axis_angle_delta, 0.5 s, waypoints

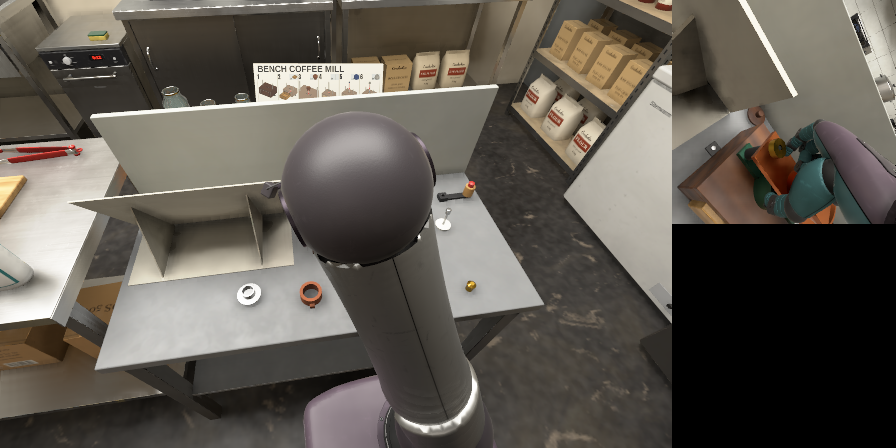R 577 86 929, 6 -29 -95, 98 20 0, 33, tips 15 14 124, 15 81 125, 6 43 73, -10 41 62, -21 39 58. Base. Head -9 50. Camera 18 142 1483, 63 -10 -77, -15 -99 0

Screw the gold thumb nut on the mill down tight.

position: -0.9 3.6 0.0; rotation: 0.79 0.44 -0.43 0.9; gripper: 3.3; thumb: 0.0 0.0 0.0; index: 0.0 -0.2 0.1; middle: 0.0 0.0 0.0; ring: 0.0 0.0 0.3; little: 0.0 0.0 0.2
base: 0.0 0.0 0.0
